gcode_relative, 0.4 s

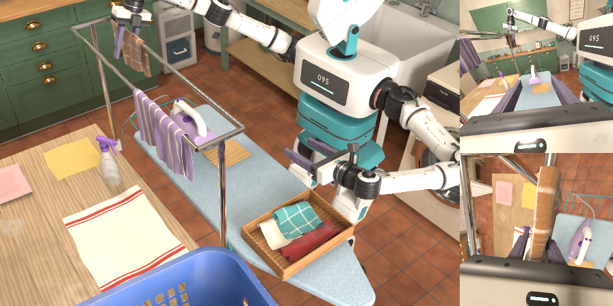R 591 -549 1261, 37 -3 -93, -93 8 -37, 41. L 416 150 1181, -9 -98 -17, -100 9 -3, 79. Base. Camera 1276 843 2102, -49 -58 -66, -76 65 -1

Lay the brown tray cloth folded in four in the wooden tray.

T1 G91 G1 X0.0 Y0.0 Z0.0 A0.0 B0.0 C0.0 S26.4
